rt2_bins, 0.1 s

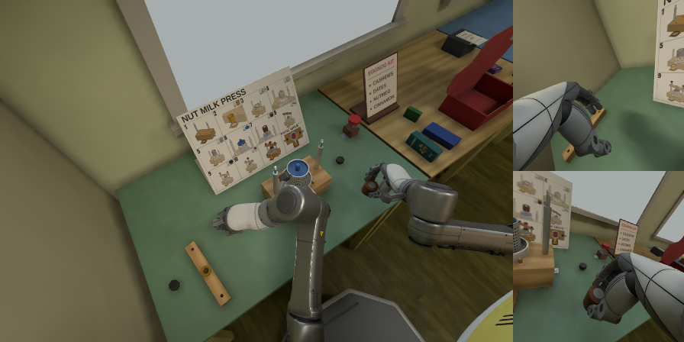R 454 -156 87, 28 12 -95, 80 -58 16, 35, tips 14 22 134, 25 73 135, 6 74 136, -11 47 60. L 526 272 132, 21 14 -97, -38 -90 -22, 63, tips 12 -11 134, 26 -91 135, 7 -91 135, -11 -43 71. Base. Camera 238 307 789, 53 -20 -83, -46 -89 -7

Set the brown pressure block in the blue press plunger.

0 135 143 139 128 128 133 204 128 128 128 128 128 128 128 129 129 128 128 128 124 138 124 126 124 143 99 128 128 128 128 128 128 128 128 128 128 128 128 128 128 128
